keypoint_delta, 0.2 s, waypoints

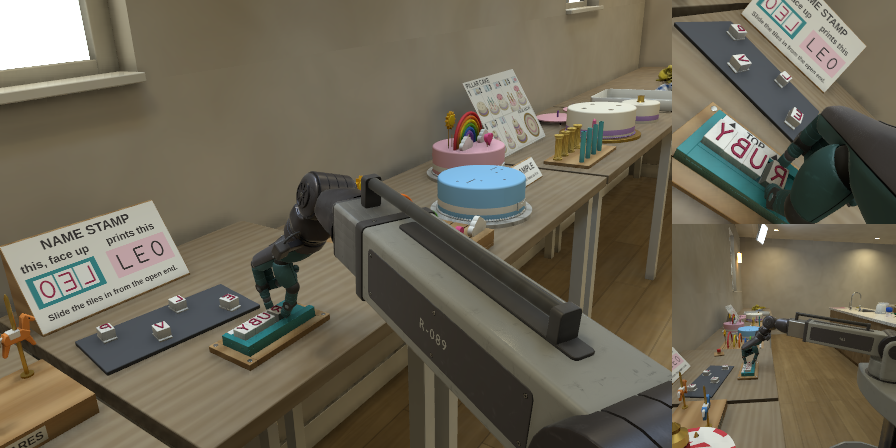R -123 455 867, 0 100 1, -77 0 64, 4, tips 15 31 121, 16 66 122, 7 33 70, -8 29 65, -17 31 57. Base. Camera 1358, -2 34 94, 100 6 0

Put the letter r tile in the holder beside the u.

R495500495496500502503500496t502515494i502486496m500500501r500500499l501500501 B500500500
